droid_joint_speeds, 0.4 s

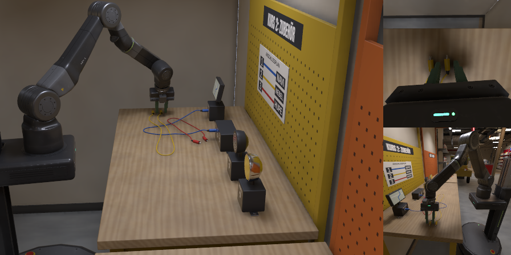R joints -35 54 70 23 45 -67, 572 356 19, 1 34 -94, 100 -4 0, 30. Torso joints 475. Base. Camera 252 -1690 744, 21 91 -37, 98 -22 1

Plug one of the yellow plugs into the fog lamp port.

[0.00, 0.02, 0.00, 0.00, -0.01, -0.01, 1.00, 0.000, 0.000, 0.000, 0.000]
